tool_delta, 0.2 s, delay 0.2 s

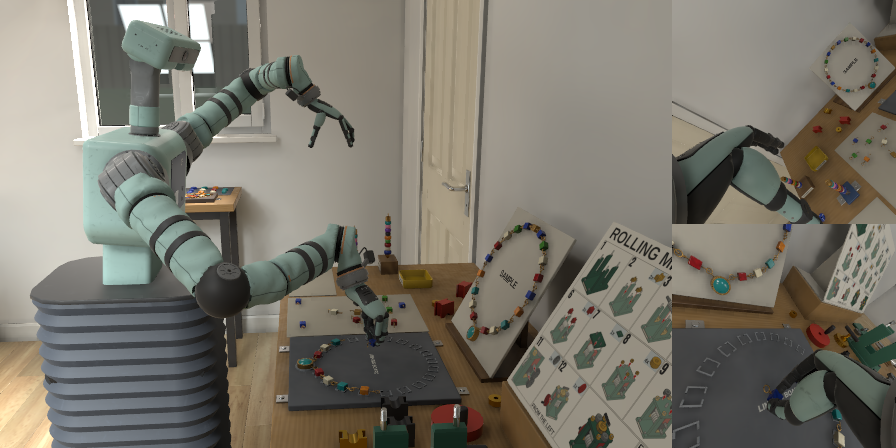R 70 518 1113, 0 98 18, 58 15 -80, 2, tips 13 29 104, 13 51 105, 6 38 54. L -15 175 1524, 0 100 0, -100 0 -8, 81, tips 13 10 103, 18 -89 104, 3 -90 105. Base. Camera 567, 0 24 97, 100 1 0

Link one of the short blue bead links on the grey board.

R442599481499510543498t501508498i501492498m500500499 L500500500 B500500500
